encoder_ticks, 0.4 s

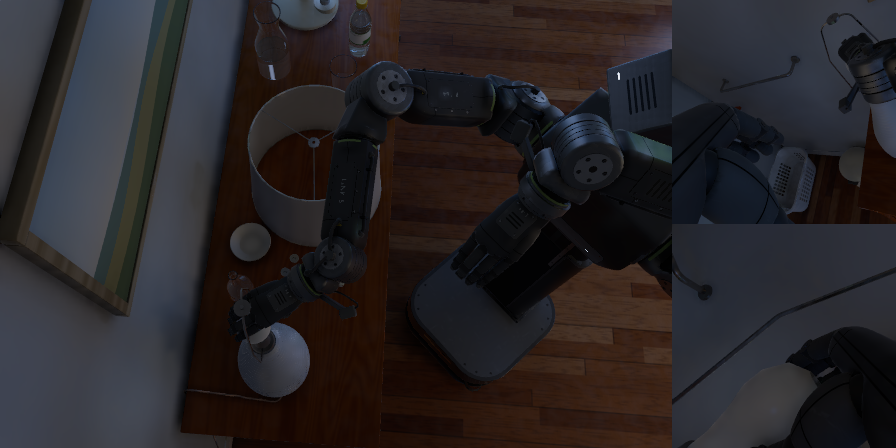R joints 121 33 -122 84 52 -55 73, 709 -220 522, 42 -22 -88, 89 -7 45, 57, tips 13 7 105, 18 76 105, 4 76 105, -10 71 103, -23 71 91. L joints 169 1 -123 72 -40 81 -127, 409 -46 761, 0 0 -100, -100 0 0, 81, tips 13 10 103, 18 -89 104, 3 -89 105, -11 -90 102, -24 -88 86. Torso joints 946. Camera 743 23 1554, -24 -27 -93, -76 65 1
3427,2426,663,3009,2636,1422,2875,57,13,7,105,18,76,105,4,76,105,-10,71,103,-23,71,91,3974,2060,651,2864,1598,2968,607,81,13,10,103,18,-89,104,3,-89,105,-11,-90,102,-24,-88,86,946

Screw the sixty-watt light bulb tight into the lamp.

3408,2301,654,2904,2673,1215,2993,42,14,20,104,17,67,105,3,71,105,-10,69,103,-23,71,91,3974,2059,651,2860,1598,2970,605,81,13,10,103,18,-89,104,3,-89,105,-11,-90,102,-24,-88,86,944
